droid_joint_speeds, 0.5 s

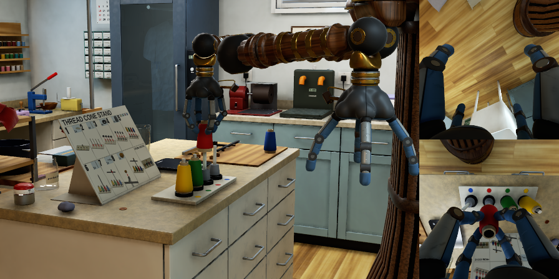R joints 14 86 -89 96 86 -92 49, 626 101 1070, 0 0 -100, 84 54 0, 38, tips 0 -29 178, 28 0 179, -1 29 178, -30 0 178. L joints 27 84 86 119 -87 -97 -56, 150 748 1098, 0 0 -100, 0 -100 0, 195, tips 0 110 179, 110 0 179, 0 -110 179, -110 0 179. Torso joints 400. Base. Camera 248 2052 1376, 18 -97 -17, -98 -18 0

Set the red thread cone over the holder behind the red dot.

[0.00, -0.17, -0.17, -0.06, -0.18, 0.17, -0.04, 0.88, 0.000, 0.000, 0.000, 0.000, 0.000, 0.000, 0.000, 0.000, 0.000, -0.002, 0.002, 0.001, 0.00, -0.01, 0.01, 0.00, 0.01, 0.01, 0.00, 0.00, 0.000, 0.000, 0.000, 0.000, 0.000, 0.000, 0.000, 0.000, 0.000, 0.000, 0.000, 0.000, 0.006, 0.000, 0.000, 0.000]
